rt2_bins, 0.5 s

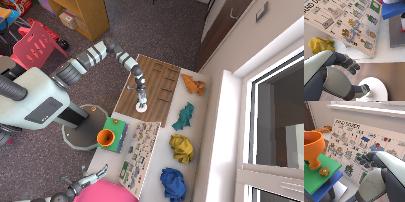R 487 -59 992, -43 58 -69, 83 56 -4, 81, tips 13 -19 98, 18 98 99, 4 98 100, -11 99 97. L 421 398 854, -8 -21 -97, -90 44 -2, 33, tips 13 -17 104, 19 -62 105, 5 -62 105, -8 -34 56. Base. Camera 625 131 1829, -14 33 -93, 79 60 10

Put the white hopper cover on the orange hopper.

0 139 94 109 171 146 148 0 128 128 128 128 128 128 128 128 128 128 128 128 137 138 102 168 115 113 152 128 128 128 128 128 128 128 128 128 128 128 128 128 128 128
